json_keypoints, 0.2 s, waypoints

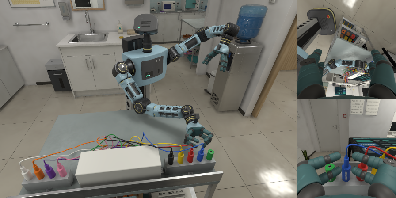R 743 -209 139, 85 -52 -5, -52 -85 2, 21, tips 19 -18 109, 19 19 109, -19 19 109, -19 -19 109. L 452 228 306, -1 -41 -91, 100 -3 0, 112, tips 19 66 131, 19 -66 131, -19 -66 131, -19 66 131. Base. Camera 991 -684 734, -66 49 -57, 60 80 -1
{"right": {"points": [640.6, -146.5, 144.6, 753.3, -192.1, 138.2, 731.9, -226.8, 139.1], "thumb": [18.5, -18.3, 109.2], "index": [18.6, 18.7, 109.4], "middle": [-18.6, 18.5, 109.4], "ring": [-18.6, -18.8, 109.4]}, "left": {"points": [453.2, 276.9, 415.4, 517.6, 226.3, 305.7, 385.9, 230.1, 305.8], "thumb": [18.6, 66.1, 131.0], "index": [18.6, -66.1, 131.0], "middle": [-18.6, -66.1, 131.0], "ring": [-18.6, 66.1, 131.0]}, "base": [0.0, 0.0, 0.000]}

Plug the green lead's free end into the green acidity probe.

{"right": {"points": [630.2, -138.9, 144.2, 742.5, -185.2, 138.0, 721.4, -219.1, 138.9], "thumb": [18.5, -18.6, 109.2], "index": [18.6, 18.9, 109.5], "middle": [-18.6, 18.0, 109.4], "ring": [-18.6, -17.7, 109.1]}, "left": {"points": [453.4, 276.8, 415.2, 517.7, 226.3, 305.4, 386.1, 230.2, 305.5]}}
